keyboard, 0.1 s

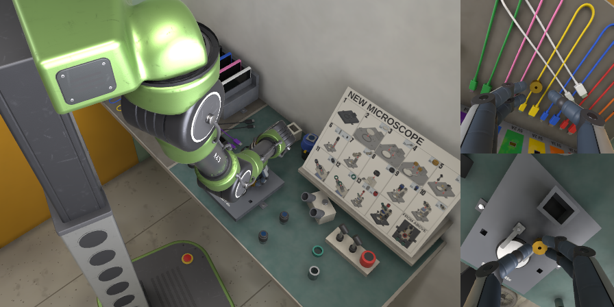R 66 1222 869, -1 100 0, 100 1 -6, 17, tips 0 -16 144, 12 16 146, -12 19 147. L -323 1221 1331, 0 100 0, -90 0 44, 33, tips 0 26 146, 12 -24 146, -12 -25 147. Base. Camera 1991, 0 78 63, 100 0 0

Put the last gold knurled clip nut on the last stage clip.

R> f1 s1 z2
